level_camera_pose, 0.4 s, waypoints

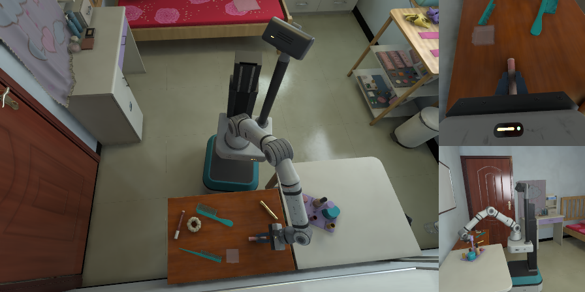R 220 1177 84, -71 70 -3, -3 1 100, 16. Base. Camera 1194, 2 90 44, 100 -2 0
R555794271429570497497501600016 B500500500

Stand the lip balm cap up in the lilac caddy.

R555792271430571497497500600010
